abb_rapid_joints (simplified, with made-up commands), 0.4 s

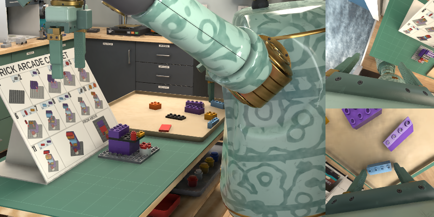R joints 130 111 -120 75 -134 104 -117, 233 -723 26, -1 -1 -100, 78 -62 0, 77. L joints 143 44 -110 104 160 -116 94, 446 216 307, 0 0 -100, 0 -100 0, 110. Torso joints 289. Base. Camera 51 1220 499, 19 -95 -25, -98 -20 1
T_ROB_R: MoveAbsJ [130.4,111.4,-120.4,75.4,-133.6,104.3,-116.9], v10, fine, tool0;
T_ROB_R: g_MoveTo 77.4;
T_ROB_L: MoveAbsJ [142.5,43.8,-109.9,103.5,160.4,-115.8,94.0], v10, fine, tool0;
T_ROB_L: g_MoveTo 110.0;
Set_torso [289.1];
Set_base [0.0,0.0,0.0];

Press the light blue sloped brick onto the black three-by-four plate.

T_ROB_R: MoveAbsJ [130.9,111.5,-121.8,75.1,-132.8,102.8,-116.3], v20, fine, tool0;
Set_base [0.0,0.1,0.0];
